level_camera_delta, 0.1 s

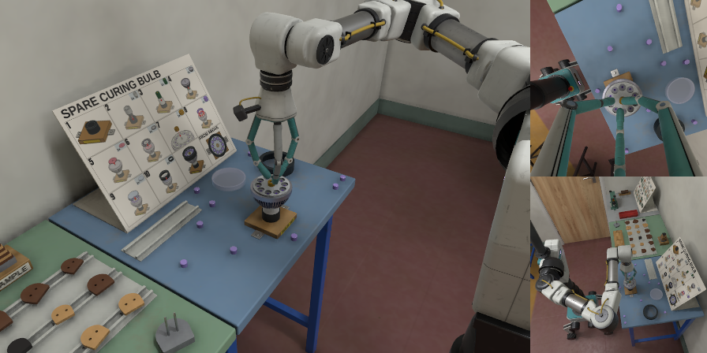R 21 508 733, 0 100 0, -10 0 99, 15, tips 0 -15 199, 12 6 199, -10 9 199. Base. Camera 644, 0 57 82, 100 0 0

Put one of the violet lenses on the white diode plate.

R526504470500466500511t500496500i505504501m493500500
